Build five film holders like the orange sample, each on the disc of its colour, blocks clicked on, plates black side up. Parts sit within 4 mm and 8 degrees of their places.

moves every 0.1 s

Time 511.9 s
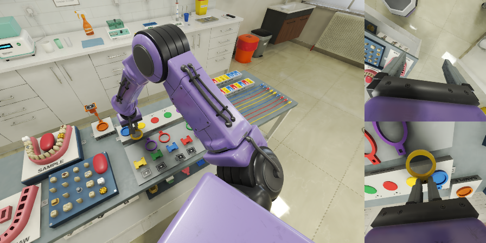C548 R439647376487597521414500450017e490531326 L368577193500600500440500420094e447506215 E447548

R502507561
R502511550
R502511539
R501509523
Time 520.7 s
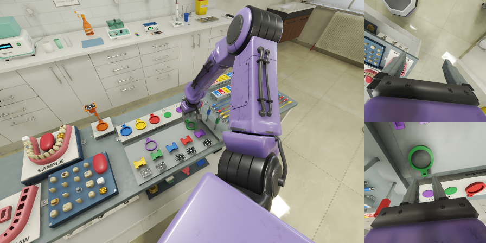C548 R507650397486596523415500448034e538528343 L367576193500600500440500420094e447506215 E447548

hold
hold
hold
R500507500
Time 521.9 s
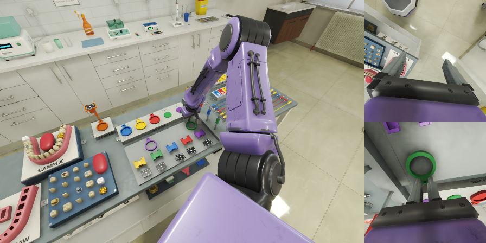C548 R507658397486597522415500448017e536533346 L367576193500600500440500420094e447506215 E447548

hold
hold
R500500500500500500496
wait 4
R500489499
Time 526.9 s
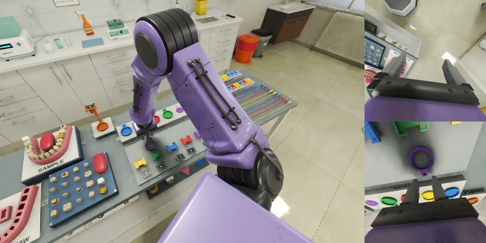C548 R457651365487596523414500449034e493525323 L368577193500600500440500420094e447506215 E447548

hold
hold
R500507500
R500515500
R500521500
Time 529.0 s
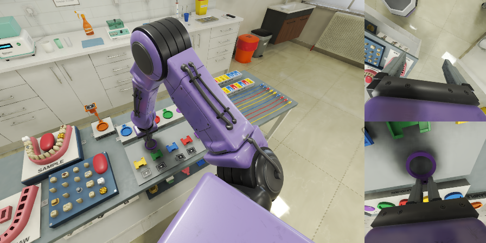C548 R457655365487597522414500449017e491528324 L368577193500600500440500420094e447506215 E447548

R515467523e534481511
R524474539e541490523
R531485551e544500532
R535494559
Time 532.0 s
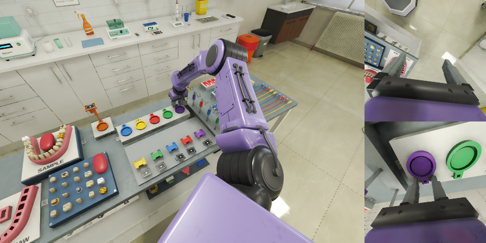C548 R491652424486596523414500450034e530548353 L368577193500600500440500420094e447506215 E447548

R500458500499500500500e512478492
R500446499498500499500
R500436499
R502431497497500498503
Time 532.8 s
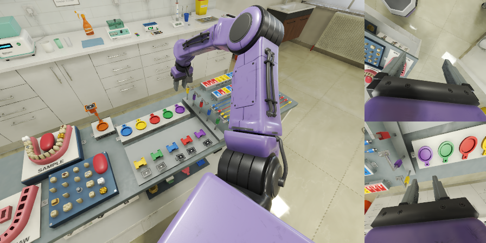C548 R499618418489598518414500450037e540529343 L368577193500600500440500420094e447506215 E447548

R559493456496499498500e535470467
R562499454496499498500e524468464
R563502453496500497500e503465462
R563503454496500497500e487464462
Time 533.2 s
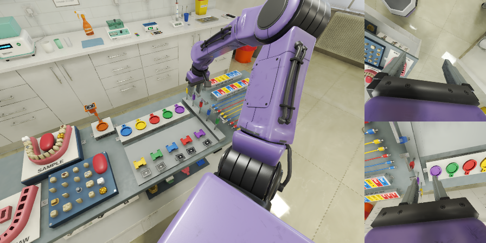C548 R517618404491598515414500449037e548519332 L367576193500600500440500420094e447506215 E447548

R560508456e481471468
R554515461497501498500e483481479
R539524472e485493494
R523529485e486502507
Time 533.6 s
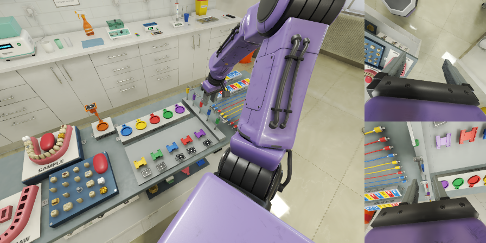C548 R533623393492599513414500450037e544512325 L368577193500600500440500420094e447506215 E447548

R510524494499500499500e489506510
R503515499
hold
hold
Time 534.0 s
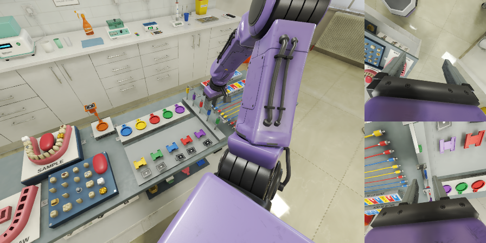C548 R535627392493599512414500449037e542513326 L368577193500600500440500420094e447506215 E447548

hold
hold
R500510501e495504507
R499520502e492508513
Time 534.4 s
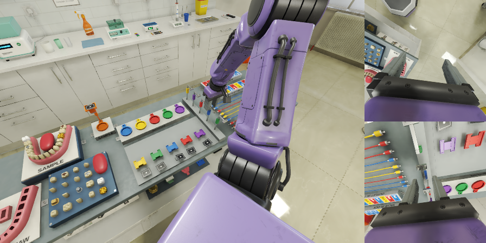C548 R535629392493599512414500449037e541513327 L367577193500600500440500420094e447506215 E447548

R499528501e492513518
R499529501
R500521500
R500512500
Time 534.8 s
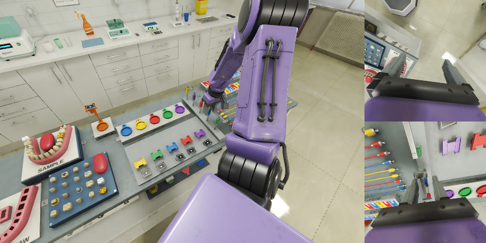C548 R535637392493599512414500449037e539517332 L368577193500600500440500420094e447506215 E447548

R500504500
R500500500500500500463
hold
hold
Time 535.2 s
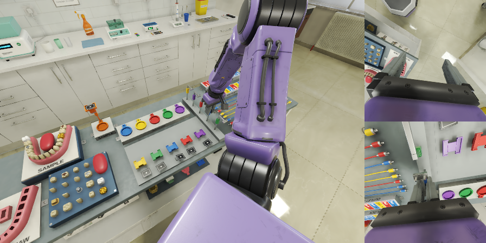C548 R535637392493599512414500449012e539518333 L368577193500600500440500420094e447506215 E447548

R500500500
hold
hold
R500489499
R500478499
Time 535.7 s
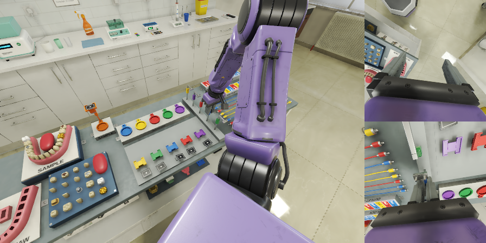C548 R534637392493599512414500449012e539517333 L368577193500600500440500420094e447506215 E447548

R498462498e490481477
R493454496e479478472
R474458493e465480473
R454469491499500499500
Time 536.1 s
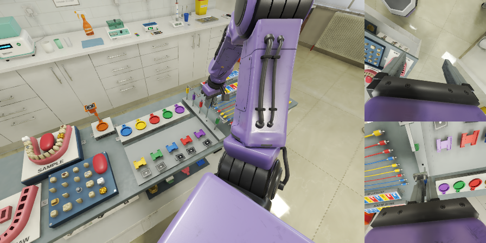C548 R532625392493599512414500450012e534511325 L367577193500600500440500420094e447506215 E447548

R437483491
R428493493
R425498494499500500500
R425500494
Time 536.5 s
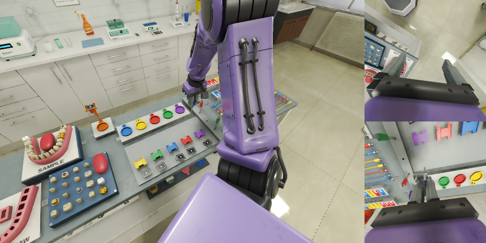C548 R509621389495599511414501450012e520510320 L368577193500600500440500420094e447506215 E447548

R425500494
R425499495499500500500
R424499495
R424500495
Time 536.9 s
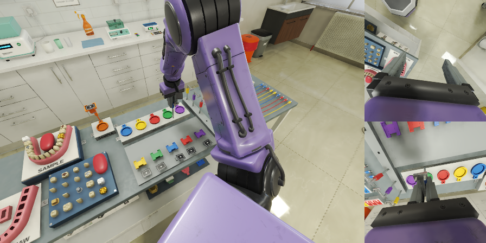C548 R486620387495599510414501450012e507513319 L368577193500600500440500420094e447506215 E447548

R424500495
R425500495499500501500
R425499495
R425499495499500500500
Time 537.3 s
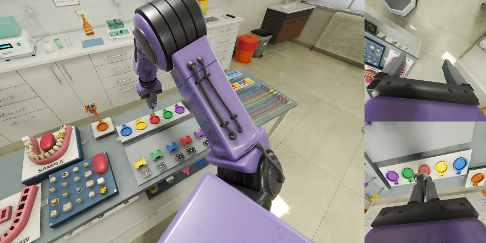C548 R462620386495599509414500450012e496519317 L368577193500600500440500420094e447506215 E447548

R425499495
R425500494
R425500494
R428500495499500500500
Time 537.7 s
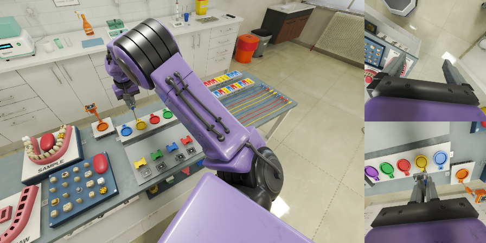C548 R438620384496600508414501450012e486528317 L368577193500600500440500420094e447506215 E447548

R438500495
R452500497
R470500498
R485499499
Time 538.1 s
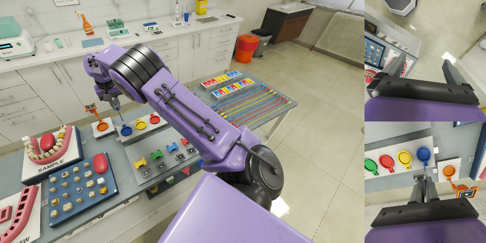C548 R423620383496600507414500450012e480539320 L368577193500600500440500420094e447506215 E447548

hold
hold
hold
hold
R500512501
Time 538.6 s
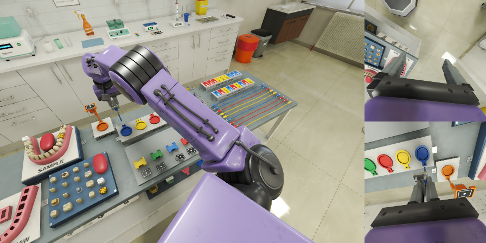C548 R422620383496600508414500450012e479540320 L367577193500600500440500420094e447506215 E447548

R501525501500499501500
R501534500
R501535500
R500532500
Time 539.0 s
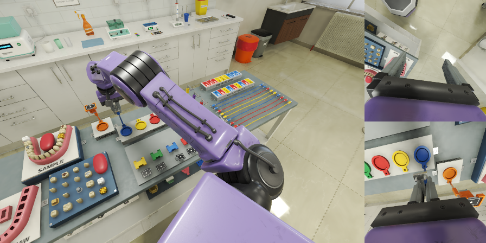C548 R423629383495600507414499449012e478543321 L368577193500600500440500420094e447506215 E447548

R501530500
R500523500
R500517500500500500524
hold
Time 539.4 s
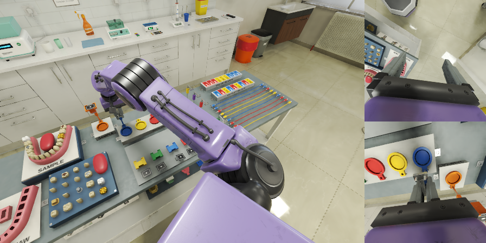C548 R423637383495600507414500449026e477547323 L368577193500600500440500420094e447506215 E447548

hold
hold
hold
hold
R500487500
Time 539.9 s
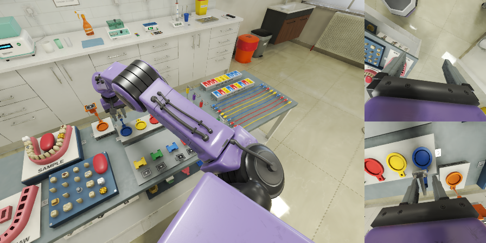C548 R423638383495600507414500449036e477548323 L368577193500600500440500420094e447506215 E447548

R500474500
R500457500501500500500
R504449501
R517451510
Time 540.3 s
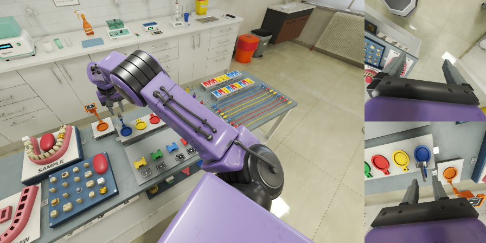C548 R423628383495600508414500449036e479542321 L368577193500600500440500420094e447506215 E447548

R533462520501500500500e517473501
R549477531e521477507
R558490537
R562497539
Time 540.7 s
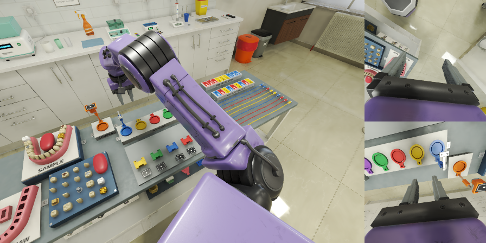C548 R437618393495599509414500449036e485534323 L368577193500600500440500420094e447506215 E447548

R563500539501500500500
R563500539
R563500539
R563500539
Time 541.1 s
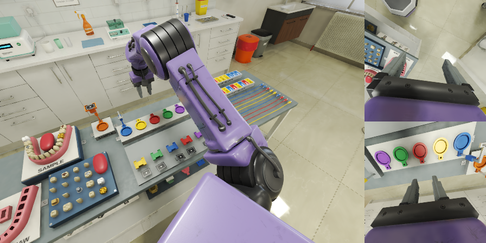C548 R457617405494599510414500449036e493531329 L368577193500600500440500420094e447506215 E447548

R563501539501500500500
R564501540
R563500540501501501500
R564500540
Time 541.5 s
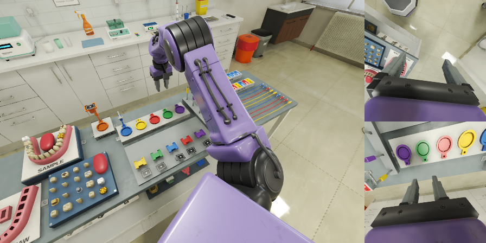C548 R477618417494599510414500449036e504531337 L368577193500600500440500420094e447506215 E447548

R563500539
R563501539501500500500
R563502539
R559508537
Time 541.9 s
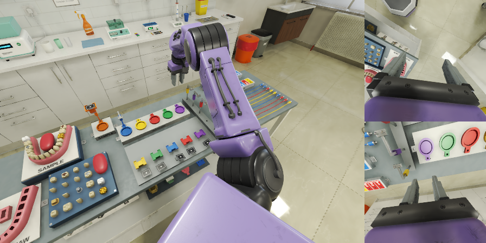C548 R496618430493599511414499449036e514536345 L368577193500600500440500420094e447506215 E447548

R554516533501500500500
R538525523
R521529513
R507523505
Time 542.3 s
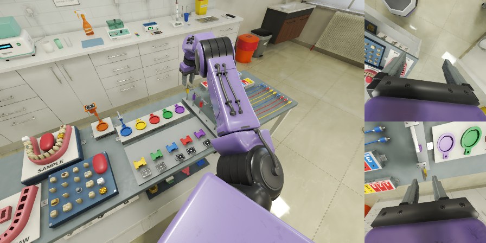C548 R508625437493599511414499449036e521545351 L367577193500600500440500420094e447506215 E447548

Re496507502
hold
hold
R500500500
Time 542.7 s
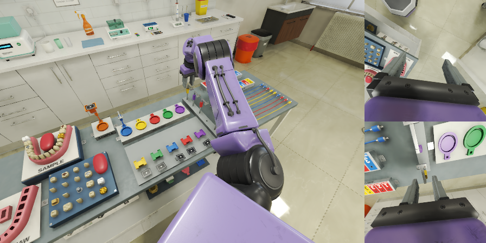C548 R508628437493599512414500449036e521547352 L368577193500600500440500420094e447506215 E447548

hold
hold
R499510500
R499519501
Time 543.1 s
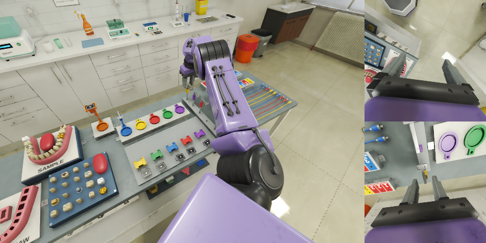C548 R508629437493599512414500449036e520547352 L368577193500600500440500420094e447506215 E447548

R499527501
R499528502501500500500
R499521502
hold
